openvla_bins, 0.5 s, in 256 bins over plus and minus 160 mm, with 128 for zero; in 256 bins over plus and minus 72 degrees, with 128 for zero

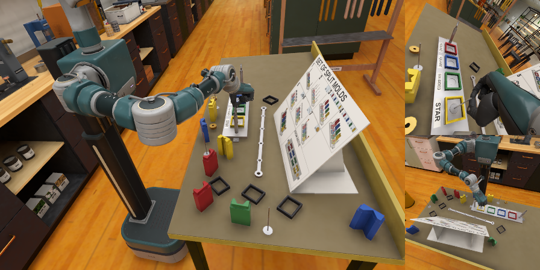R 153 -121 959, 14 72 68, 67 -57 47, 0, tips 17 40 107, 19 52 108, 6 44 74, -10 40 66, -21 39 60. Base. Camera 1481, -14 -77 -62

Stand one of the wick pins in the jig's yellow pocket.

127 126 126 128 129 127 0 128 127 127 128 127 127 128 128 125 128 128 125 128 128 126 128 128 128
